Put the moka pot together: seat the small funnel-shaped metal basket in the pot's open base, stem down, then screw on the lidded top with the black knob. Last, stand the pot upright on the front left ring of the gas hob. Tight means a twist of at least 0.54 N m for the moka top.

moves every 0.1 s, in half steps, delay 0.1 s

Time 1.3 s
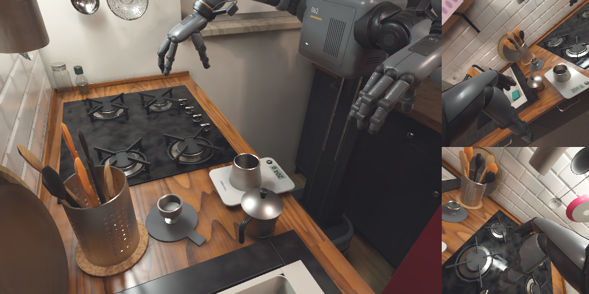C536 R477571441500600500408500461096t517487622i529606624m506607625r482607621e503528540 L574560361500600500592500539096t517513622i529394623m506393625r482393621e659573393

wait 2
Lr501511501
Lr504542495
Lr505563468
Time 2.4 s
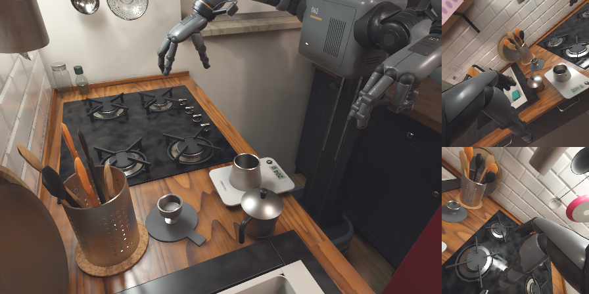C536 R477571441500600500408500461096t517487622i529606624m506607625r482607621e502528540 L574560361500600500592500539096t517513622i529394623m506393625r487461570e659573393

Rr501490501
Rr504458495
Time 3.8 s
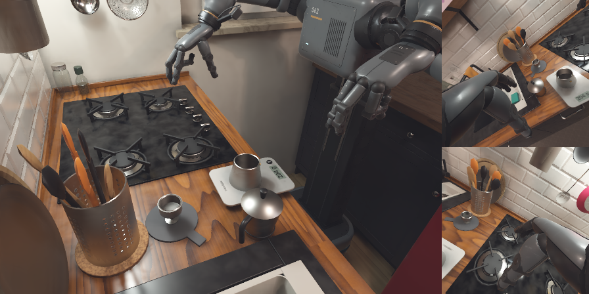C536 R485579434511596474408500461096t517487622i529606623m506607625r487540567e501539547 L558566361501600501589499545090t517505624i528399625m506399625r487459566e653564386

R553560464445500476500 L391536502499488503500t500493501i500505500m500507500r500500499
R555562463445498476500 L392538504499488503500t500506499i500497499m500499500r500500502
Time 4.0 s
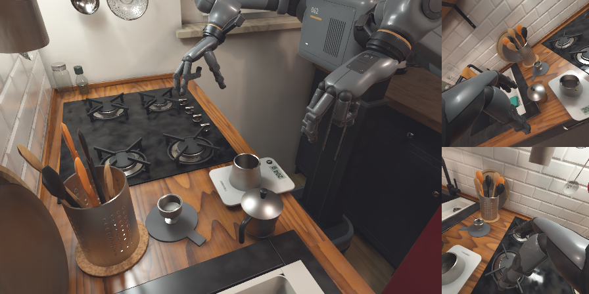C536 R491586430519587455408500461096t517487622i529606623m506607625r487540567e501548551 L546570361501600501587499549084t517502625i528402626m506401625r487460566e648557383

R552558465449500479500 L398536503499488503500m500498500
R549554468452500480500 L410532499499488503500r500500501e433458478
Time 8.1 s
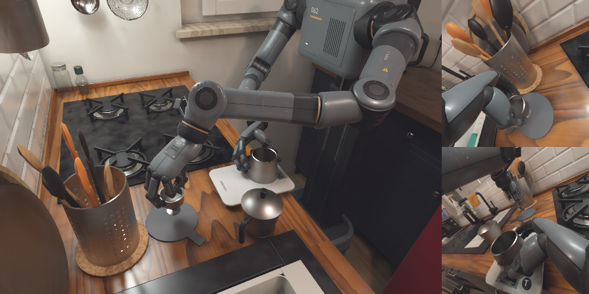C536 R530624403539541417409500458077t517500624i528592625m506594625r487540567e540610542 L474607361499600499564501576042t517486624i526428625m506426625r487459558e582569390

Rt500497500i500495500m500501500 L566430549501478497500r500499499e541490475
R496500497t500503501i500499500m500499500 L586462562499478498500e554504474
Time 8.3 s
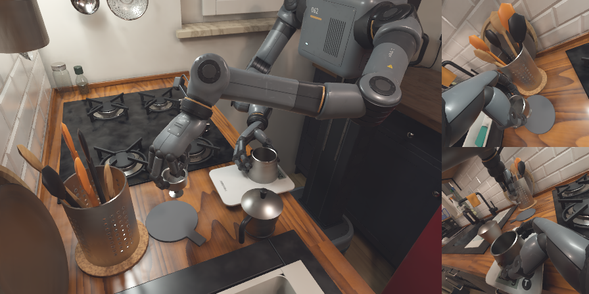C536 R530624404539541417409500458074t517501623i527590625m506592625r487540567e540610542 L480597365499600500558501581042t517486624i526428625m506426625r487459557e586568387

R490500494t500508501i500497500m500497500r500501498 L595488571499480498500
R481500489t500515501m500495500r500500497 L599500575502480499500
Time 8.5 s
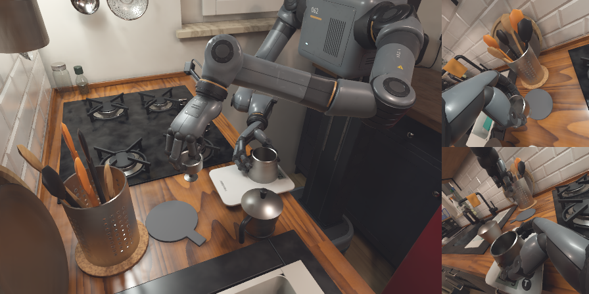C536 R529624403539541417409500458075t517499624i527589625m506592625r487540567e539609541 L489594372499600499551502586042t517486624i526428625m506426625r487458557e593570384

R476500488t500512501i500496501r500500497 L598502573504480498500
R472500485m500494499r500500497 L598502573503482496500
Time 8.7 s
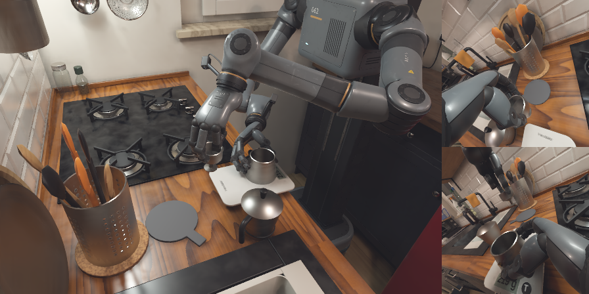C536 R527624402539541417409500458073t517502624i527589625m506592625r487540565e537607540 L500594381498600499545502589042t517486624i526428625m506426625r487458557e600572383

R472500485t501510500i500495500r500500497 L595502571501482497500e545504491
R478500489r500500497 L577510557501484497500e537482485
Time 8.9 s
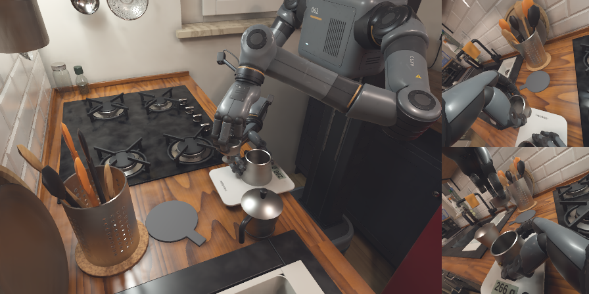C536 R524624400539541417409500458073t517502624i527589625m506592625r487540563e534606538 L510594389498600499539501592042t517486624i526428625m506426625r487458557e605573382

R484500490m500495500r500500497 L558520542502488495500e528470484
R490500494 L530520523e516472487
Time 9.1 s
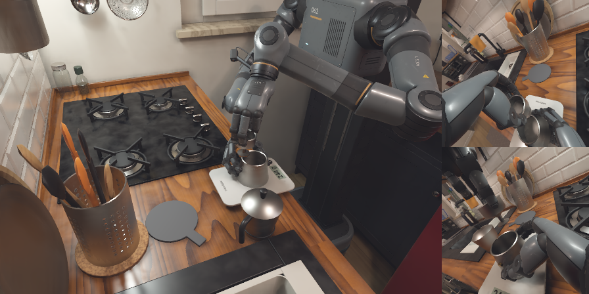C536 R522624399539541417409500458073t517501624i527589625m506592624r487540561e533604537 L518595394499600499533501594042t517486624i526428625m506426625r487458557e608570381

R494500496t501511501r500501497 L508512507e505482493
L501506502e503490496
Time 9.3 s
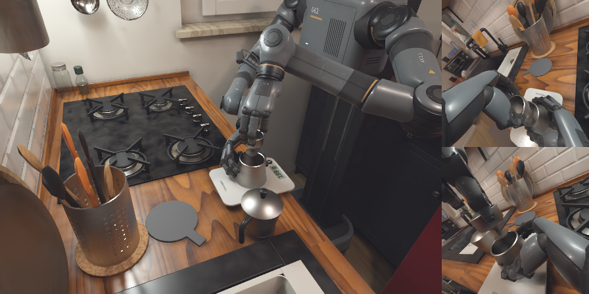C536 R521624398539541417409500458073t517501624i527589625m506592624r487540559e532604536 L521597396500600499532501595042t517486624i526428625m506426625r487458557e609568380

hold
Rr500501499
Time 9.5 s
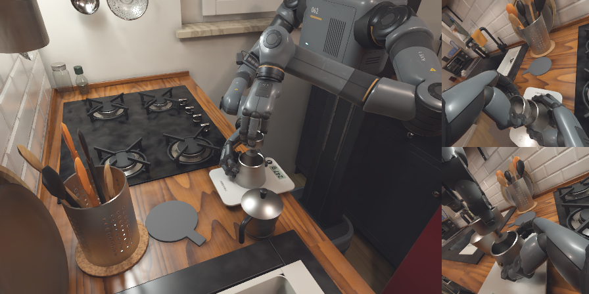C536 R521624398539541417409500458073t517501624i527589625m506592624r487541558e532603536 L521598396500600500532500595042t517486624i526428625m506426625r487458557e609568380

hold
L500504500
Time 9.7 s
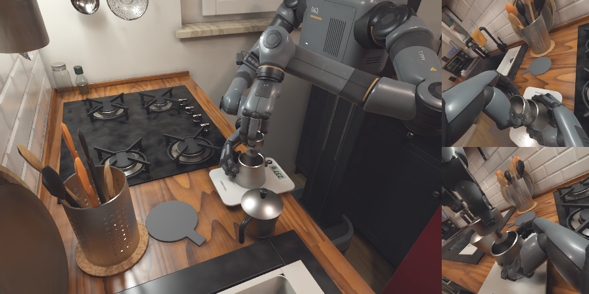C536 R521624398539541417409500458073t517501624i527589625m506592625r487542557e532603536 L521598396500600500532500595042t517486624i526428625m506426625r487458557e609568380

L497520495
L497540490
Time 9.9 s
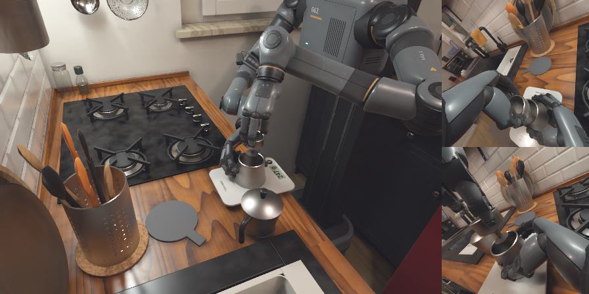C536 R521624398539541417409500458073t517501624i527589625m506592625r487542557e532604536 L520599396500600500532500595042t517486624i526428625m506426625r487458557e609568380

L499550494501500502500
L501550497
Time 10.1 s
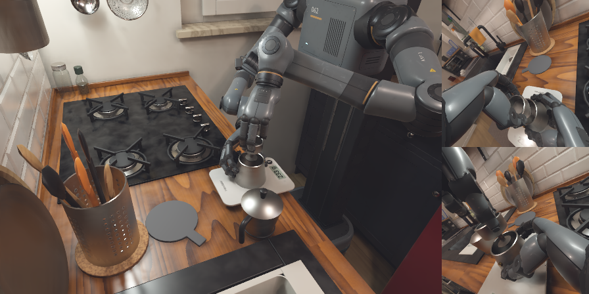C536 R521624398539541417409500458073t517501624i527589625m506592625r487542557e532604536 L520604395500600500532500595042t517486624i526428625m506426625r487458557e611570380

L500540500
L499526503
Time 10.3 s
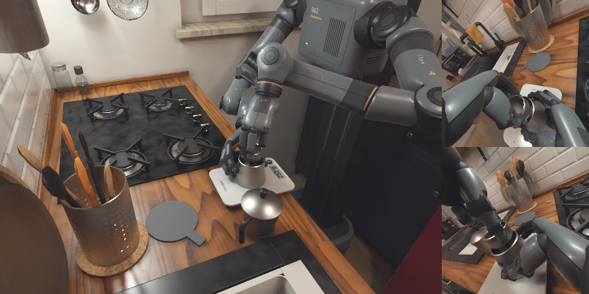C536 R521624398539541417409500458073t517502624i527589625m506592625r487542557e532604536 L520609394500600500532500595042t517486624i526428625m506426625r487458557e612572381

L501512502
hold
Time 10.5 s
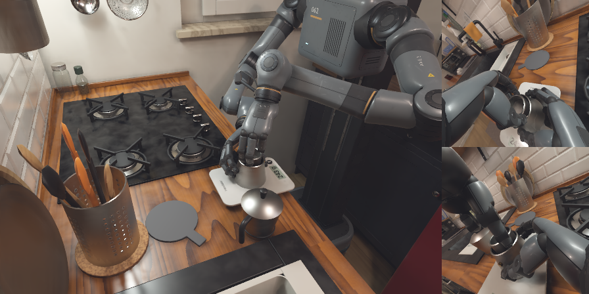C536 R521624398539541417409500458073t517502624i527589625m506592625r487542557e532604536 L520611395500600500532500595042t517486624i526428625m506426625r487458557e612572381

hold
Lt500492499i500503499m500505499r500499500
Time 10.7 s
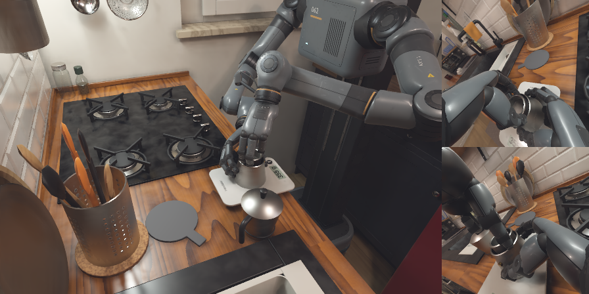C536 R521624398539541417409500458073t517502624i527589625m506592625r487542557e532604536 L520611395500600500532500595042t517486624i526428625m506426625r487458557e612572381

L500502500t500497500i500501500m500502500r500499500
Lt500501500i500499500m500499500r500501500
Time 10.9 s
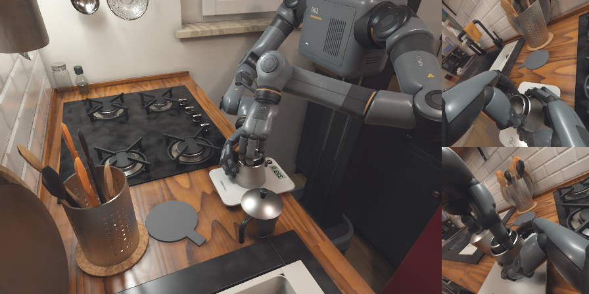C536 R521624398539541417409500458073t517502624i527589625m506592625r487542557e532604536 L520611395500600500532500595042t517486624i526428624m506426625r486457557e612572381

Lt500501500i500498500m500499500r500501500
Lt500501500i500497500m500498500
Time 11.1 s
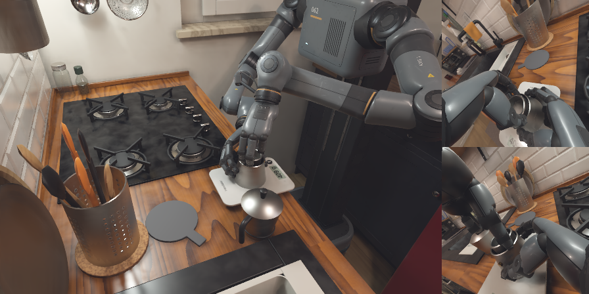C536 R521624398539541417409500458073t517502624i527589624m506592625r487542557e532604536 L520611395500600500532500595044t517487624i526428624m506425625r487458557e612572381

Lt500502500i500496500m500497500
Lt500505500i501491501m500493500r500500502
